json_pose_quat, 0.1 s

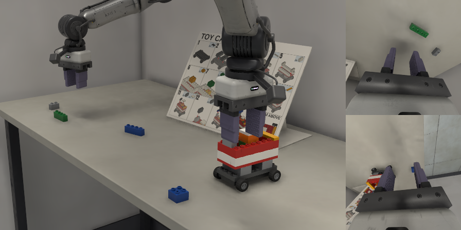R 332 -254 189, 0 0 -100, -69 -72 0, 48. L -234 298 120, 0 0 -100, -93 36 0, 36. Base. Camera 404 -1137 488, -21 93 -29, 97 22 0
{"right": {"position": [0.332, -0.254, 0.189], "rotation": [0.001, -0.929, 0.371, 0.000], "gripper": 0.048}, "left": {"position": [-0.234, 0.298, 0.120], "rotation": [0.002, -0.566, 0.825, 0.000], "gripper": 0.036}, "base": [0.000, 0.000, 0.000]}

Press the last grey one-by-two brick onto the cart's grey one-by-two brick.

{"left": {"position": [-0.284, 0.335, 0.104], "rotation": [0.002, -0.522, 0.853, -0.001]}}
